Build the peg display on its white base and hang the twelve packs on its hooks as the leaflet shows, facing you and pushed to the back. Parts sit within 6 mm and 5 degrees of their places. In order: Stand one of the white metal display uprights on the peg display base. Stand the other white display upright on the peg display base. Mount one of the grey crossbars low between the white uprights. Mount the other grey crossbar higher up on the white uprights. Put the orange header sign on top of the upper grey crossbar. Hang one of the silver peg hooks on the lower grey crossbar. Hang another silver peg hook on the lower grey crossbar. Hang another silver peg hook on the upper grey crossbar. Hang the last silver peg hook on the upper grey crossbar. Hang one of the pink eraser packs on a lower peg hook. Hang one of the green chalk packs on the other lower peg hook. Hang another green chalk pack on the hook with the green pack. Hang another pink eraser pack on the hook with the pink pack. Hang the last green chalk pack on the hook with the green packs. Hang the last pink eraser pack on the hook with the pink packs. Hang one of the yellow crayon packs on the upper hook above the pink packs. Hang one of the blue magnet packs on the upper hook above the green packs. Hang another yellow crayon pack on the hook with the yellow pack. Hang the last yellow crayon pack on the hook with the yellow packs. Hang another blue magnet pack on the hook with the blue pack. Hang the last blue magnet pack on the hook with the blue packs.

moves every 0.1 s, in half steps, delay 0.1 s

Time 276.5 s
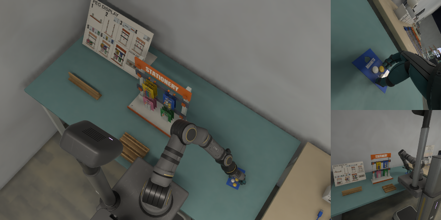C564 R604918357496600492590500456037t512514605i520564606m506563606e530812377

Rt501510498i500497499m499496498
Rt501514498i500495499m499494498
R500492500t501512498m500494499
R500478500502500499500t500512498i499493499m500493499
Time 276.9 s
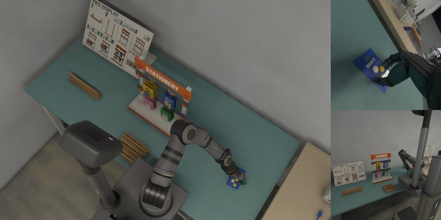C564 R603918357496600492590500456035t513516604i520564605m505564605e530812377

R499464503510502494500
R497460507527506483500
R490458514547512470500
R484454522566516458500
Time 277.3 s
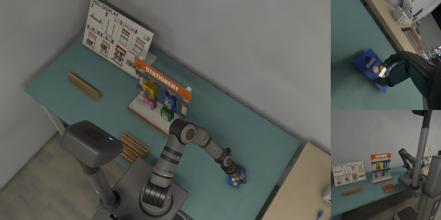C564 R603913357501600500589499455035t513516604i520563605m505563605e528809376

R476448532576520449500
R467444540580522444500
R456442547581522441500e440502522
R446440553580522437500e430520531
